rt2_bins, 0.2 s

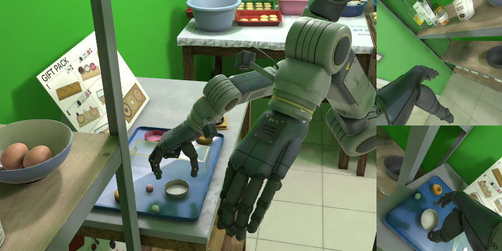R 533 -216 65, 0 0 -100, 88 -48 0, 71, tips 15 4 124, 24 90 126, 6 90 126, -10 40 66, -21 39 59. L 593 208 303, 0 0 -100, -94 -34 0, 96, tips 15 12 123, 21 -106 124, 4 -106 125, -13 -107 122, -28 -104 102. Base. Camera 881 632 726, -36 -79 -50, -90 43 -4

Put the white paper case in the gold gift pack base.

0 128 128 123 128 128 128 66 128 128 128 128 128 128 128 128 128 128 128 128 128 128 128 128 128 128 128 128 128 0 128 128 128 128 128 128 128 128 128 128 128 128 128 128 128 128 128 128
